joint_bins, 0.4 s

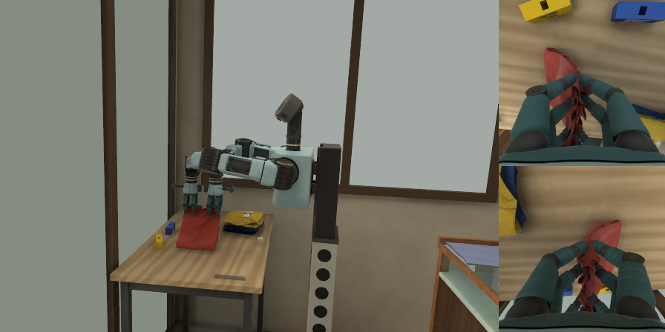R joints 98 21 -101 105 95 -78 -8, 399 -4 947, 0 3 -100, -3 100 4, 1, tips 18 3 129, 19 19 130, -19 18 129, -19 1 129. L joints 100 8 -108 72 -76 80 -19, 514 7 948, 0 4 -100, 17 -98 -4, 0, tips 18 1 131, 19 -14 131, -19 -13 131, -19 4 132. Torso joints 699. Base. Camera -72 1660 1450, 18 -97 -16, -98 -19 4

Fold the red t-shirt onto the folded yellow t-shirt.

129 128 129 128 129 127 128 0 128 128 128 128 128 128 128 128 128 128 128 128 129 128 129 128 128 129 128 0 128 128 128 128 128 128 128 128 128 128 128 128 155 128 128 128
